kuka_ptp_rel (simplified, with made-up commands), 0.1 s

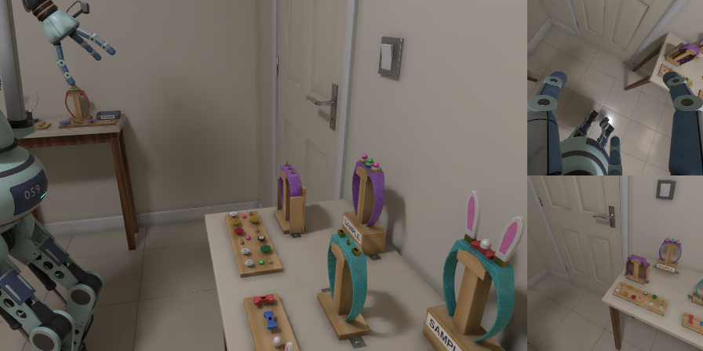R joints -35 -41 145 -13 37 115, 232 139 405, 50 26 -83, 31 -94 -11, 142, tips 0 -82 147, 71 41 147, -71 41 147. Torso joints 279. Base. Camera 819 -943 526, -9 92 -39, 100 9 -1

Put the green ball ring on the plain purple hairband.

PTP_REL {A1 -1.05, A2 -0.19, A3 0.11, A4 -1.25, A5 0.24, A6 1.74}
SET_base({forward 19.3, left -2.3, turn_left 0.00})
